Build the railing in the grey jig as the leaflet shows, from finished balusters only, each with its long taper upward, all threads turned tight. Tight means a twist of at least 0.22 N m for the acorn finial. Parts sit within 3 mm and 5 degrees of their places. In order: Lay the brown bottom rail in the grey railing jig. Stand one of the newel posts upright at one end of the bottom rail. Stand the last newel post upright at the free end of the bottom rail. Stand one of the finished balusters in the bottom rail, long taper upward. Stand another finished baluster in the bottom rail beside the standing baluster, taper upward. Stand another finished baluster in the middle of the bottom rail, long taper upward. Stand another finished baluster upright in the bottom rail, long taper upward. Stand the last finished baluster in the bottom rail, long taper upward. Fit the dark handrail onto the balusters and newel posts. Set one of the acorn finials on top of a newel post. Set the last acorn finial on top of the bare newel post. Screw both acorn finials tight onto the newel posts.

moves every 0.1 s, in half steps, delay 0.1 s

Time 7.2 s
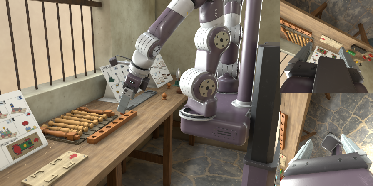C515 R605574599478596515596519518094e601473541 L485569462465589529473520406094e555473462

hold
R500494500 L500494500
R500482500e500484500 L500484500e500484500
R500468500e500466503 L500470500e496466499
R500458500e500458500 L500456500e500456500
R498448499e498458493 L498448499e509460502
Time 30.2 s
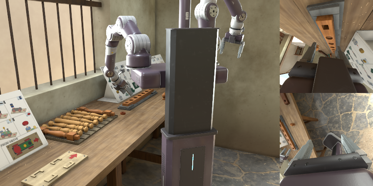C515 R633547625494597525583519448094e591446585 L477616674550575543434501575063e462511622

L435500392498528511500
L437502395498526511494
L438502397499526513500
L441502400499526513497
L439502399498526511500
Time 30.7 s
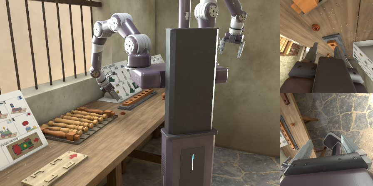C515 R633547625494596526583519448094e591446585 L459617646550581530454496589057e448506609

L441504400499524510496
L441504400499524510500
L438502397498526511496
L437500395498526511500
L437500395498526511500
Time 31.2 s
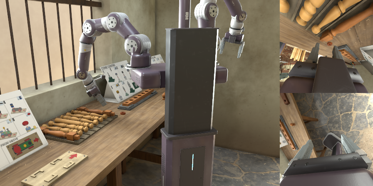C515 R633547625494596526583519448094e591446585 L442618618547586519476492597046e437504594

L435502392498528511500
L431502390496528512497
L430500391496528512500
L429500393495528510500
L429500393494530509500
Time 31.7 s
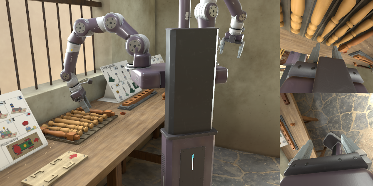C515 R633547625494596526583519448094e591446585 L423618589541591508501491600043e429504577

L432500394494530509500
L433500393494530509500
L436502396493530507500
L444508405493526507500
L457514426494520506500
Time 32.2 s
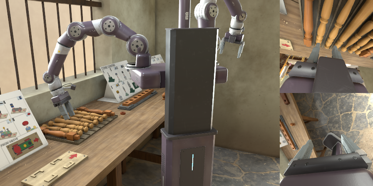C515 R633547625494596526583519448094e591446585 L404618560535593494529496596043e424508563

L471520447495516503500
L483522470495510503500
L494518487
L501510497
L503504501
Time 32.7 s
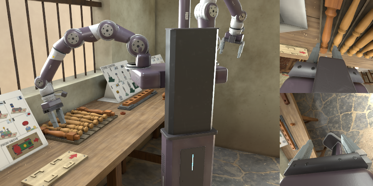C515 R633547625494596526583519448094e591446585 L396624548531594487540500592043e422516557

hold
hold
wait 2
L504498502
hold
L504498502
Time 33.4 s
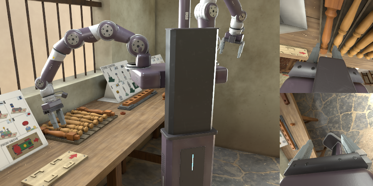C515 R633547625494596526583519448094e591446585 L397624548531594486540500592043e422516557

hold
hold
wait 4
L502504496
L503514493500498500500
L503526491
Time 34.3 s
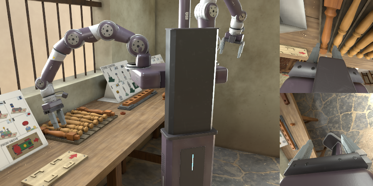C515 R633547625494596526583519448094e591446585 L397625548531594486540500592043e422517557

L503536491500498500500
L501540494
L502538499
L503528501
L501516502
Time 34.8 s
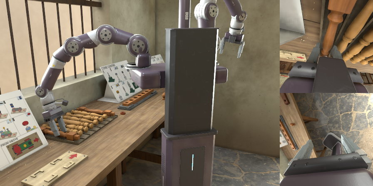C515 R633547625494596526583519448094e591446585 L397635546532594487538500592043e421526556

hold
L501504502500500500460
L501504502500500500460
L501504502500500500465
hold
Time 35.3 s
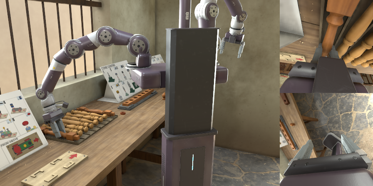C515 R633547625494596526583519448094e591446585 L397637546532594487538500592028e421528556

hold
hold
L501494502
L502484503
L505466508
L513446516503500501500
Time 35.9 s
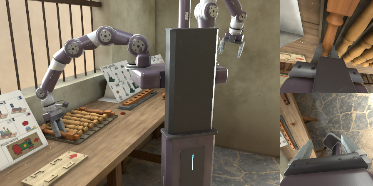C515 R632547625494596526583519448094e591446585 L397636546532594487539500592028e421526556

L525430531506502501500
L536422548506504501500
L547424562507506503500
L558428575509506506500
L564438580509506511500
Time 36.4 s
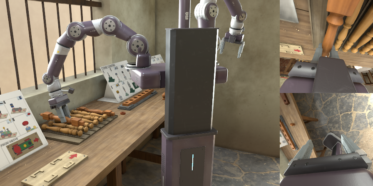C515 R633547625494596526583519448094e591446585 L405618556528595490542497591028e426505562

L569450584508506516500
L570464590511506524500
L569474596512508530500
L564482599516508535500
L561488601517506537500
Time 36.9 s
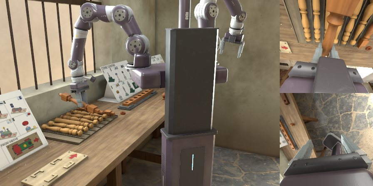C515 R633547625494596526583519448094e591446585 L422607580508600496548499588028e442484576

Re500500500 L562490608523504535500e557480566
L567488616528504532500
L566486614527504535500
L558486598522504538500
L558486594520506539500
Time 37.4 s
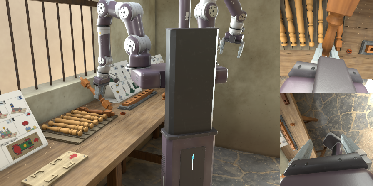C515 R633547625494596526583519448094e590446585 L439604609474595517552500586028e460480594

L562484596523506540500
L564486596523506540500
L564488596522506538500
L566488595521504536500
L571488595522502534500
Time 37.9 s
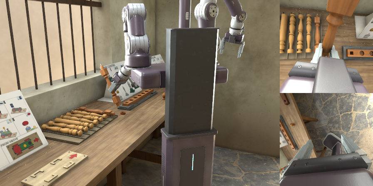C515 R633547625494596526583519448094e590446585 L456600636442574535555503584028e490489614

L576490592521500529500
L579490589522498526500
L579490585520494523500
L575490580516490521500
L566494569513490516500
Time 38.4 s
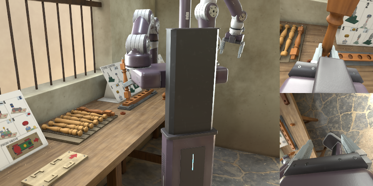C515 R633547625494596526583519448094e590446585 L478598661424547545552502586028e518503623

L554500554510492512500
L533508533507494507500
L518514517502496503500
L506512506501500502500
L499508498
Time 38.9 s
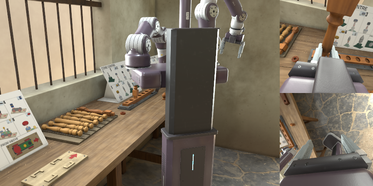C515 R633547625494597526583519448094e590446585 L491599674416535541544501590028e528516626

hold
hold
hold
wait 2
L495498496
hold
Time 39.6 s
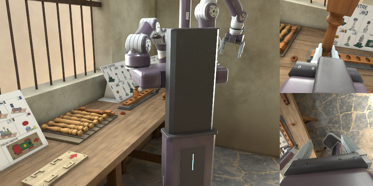C515 R633547625494597526583519448094e591446585 L491601674416535542545500589028e528517626

hold
hold
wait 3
L487502494
L475504490
L464506488503500501500
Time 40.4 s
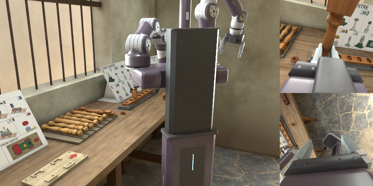C515 R633547625494596526583519448094e591446585 L489601674416534542545500589028e528517626

L457506485
L454508484
L454508484503502501500
L465508487
L477506491
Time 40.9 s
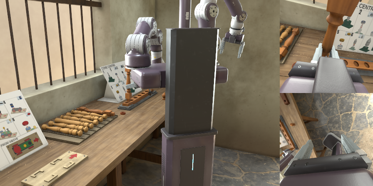C515 R633547625494596526583519448094e591446585 L478604670416533543545499589028e521518628

L487508494
L496508498
L499510498
L501514497
L499514498
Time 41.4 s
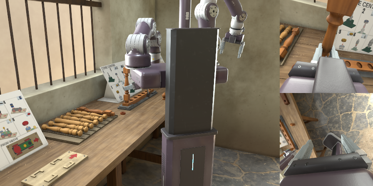C515 R633547625494596526583519448094e591446585 L476607670416533543545499589028e519521628

L499510498
L499504498
hold
hold
L499510498
L499520498
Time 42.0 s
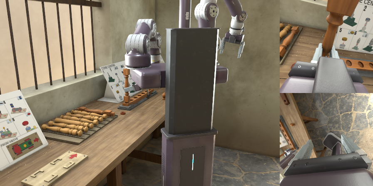C515 R633547625494597526583519448094e591446585 L476609670416533543545499589028e519523628

L499514498
hold
hold
hold
L499506498501500497519
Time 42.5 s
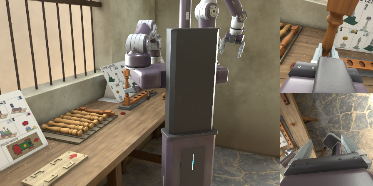C515 R633547625494596526583519448094e591446585 L476611670416532543545499589028e519526629

hold
hold
hold
L501496494
L507496493
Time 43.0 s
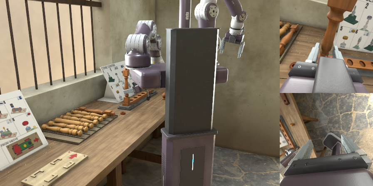C515 R633547625494597526583519448094e591446585 L476612670416533543545498589047e519526628

L517494486
L526490478499500498500
L529492464497502495500
L524498449494506490500
L507504434491508482500
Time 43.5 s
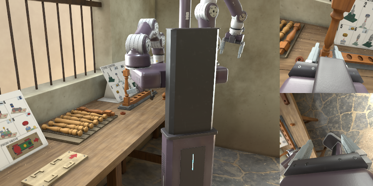C515 R633547625494597525583519448094e591446585 L482610664418536544547499588047e524523626

L486514416484508475500
L463520405478506469500
L449522402475502464500
L441522398471496459500
L438522400467492457500
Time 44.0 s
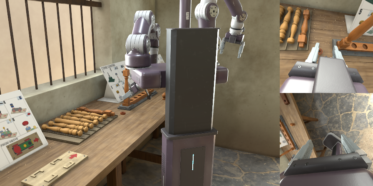C515 R633547625494596526583519448094e591446585 L475615640434564539552501586047e517510621

L436520401470490453500
L437518402473488451500
L437514402476486451500
L439510406480486454500
L443506411485486458500
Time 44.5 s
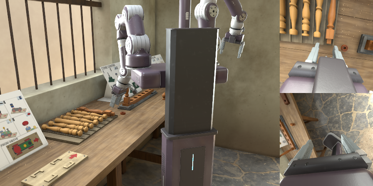C515 R633547625494596526583519448094e591446585 L457620613468594513544502590047e477498614

L450502418491486460500
L446500413491488463500
L439500401485488469500
L438498397484488475500
L446496409488488474500
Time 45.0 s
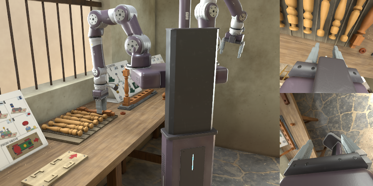C515 R633547625494596526583519448094e591446585 L442620587502600500533499594047e446493588

L450496418493488471500
L445494419495488470500
L446494409493490471500
L446494404492492472500
L448494405491492475500
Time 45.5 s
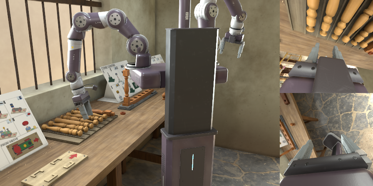C515 R633547625494596526583519448094e591446585 L428619562531595497522496597047e431497565

L456494414491494479500
L466494432490496485500
L476496456492498491500
L487498475495498496500
hold
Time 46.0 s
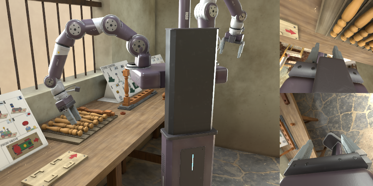C515 R633547625494596526583519448094e591446585 L419617543546588493517499599047e425505551

hold
hold
hold
hold
L503498505
hold
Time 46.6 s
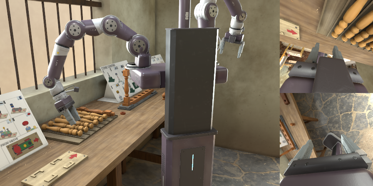C515 R633547625494596526583519448094e591446585 L418617542546588492517500599047e425506551

L502500503
hold
L501498502
hold
B506498497
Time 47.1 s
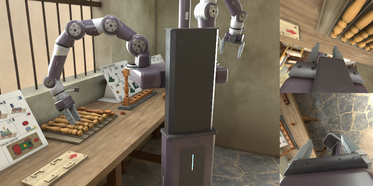C515 R633547625494596526583519448094e591446585 L418617543546589492517500599047e425506551

B516493491
B528488485
B538484480
B547480475
B553477471
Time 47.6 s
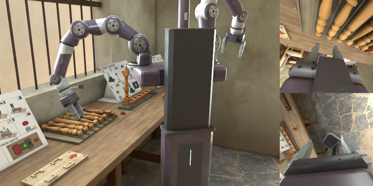C515 R638547635495596526580519443094e594446595 L420617564545589490522500598047e427506569

B556476469
B555476470
B554476471
B549478473
B542482476
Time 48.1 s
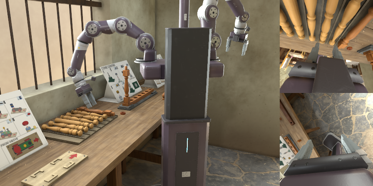C515 R653547657499596526573519434094e604446622 L429617611544588485533500594047e435506614

B532486482
B522491488
L499500490501500499500 B510496495
L499500493
hold
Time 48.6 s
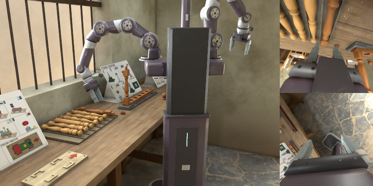C515 R661547665500597526570519431094e611446635 L434617631543588482538500593047e442506638

hold
hold
hold
L504504504
L503512503
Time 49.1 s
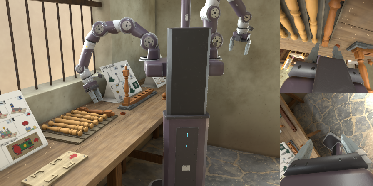C515 R660547665500596526570519431094e611446635 L434617631544588482538500593047e442506637

L500518503
L499522504
L503520506
L503514506499502501500
hold
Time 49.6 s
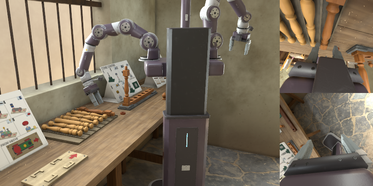C515 R660547664500596526570519431094e611446635 L434623632544588482538500593047e441511638

L501500501
hold
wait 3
L501498499
L503496497
hold
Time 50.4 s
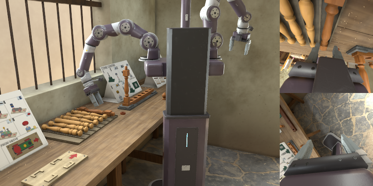C515 R660547665500596526570519431094e611446635 L434624632543588482538501592047e441512639

hold
hold
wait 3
L503506497
L503516494
L503530494
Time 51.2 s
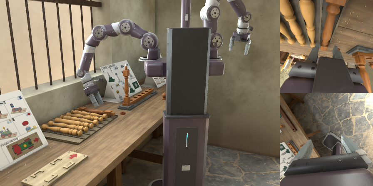C515 R660547665500596526570519431094e611446635 L434625631543588482538500592047e441512638

L503540494
L501542496
L501540499
L503528500
L503516500
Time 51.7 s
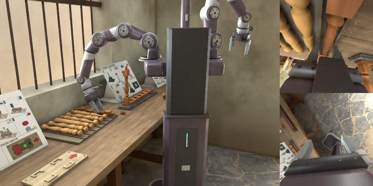C515 R660547665500596526570519431094e611446635 L434635630544588482538500592047e439522638

L501506501
L501504501501500501460
L501504501500500500460
L501504499499500501467
hold
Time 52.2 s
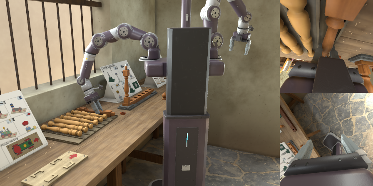C515 R661547664500596526570519431094e611446635 L434636630543588482538500592028e439523638

hold
hold
L500496500
L501486501
L499468507501502504500
L494452517506504511500
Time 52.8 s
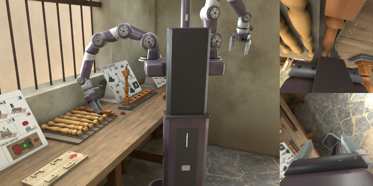C515 R660547665500596526570519431094e611446635 L434635630543589482538501592028e439522638

L486442534511510523500
L482438552517514534500
L479434575526518545500
L478430593530520552500
L479424592526520557500
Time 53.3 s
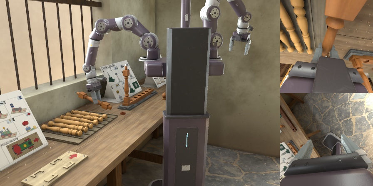C515 R660547665500596526570519431094e611446635 L430620642515598491548500588028e447499642

L480422585520520559500
L485418592520520559500
L490416603521518558500
L489414602519516561500
L486412591510510564500
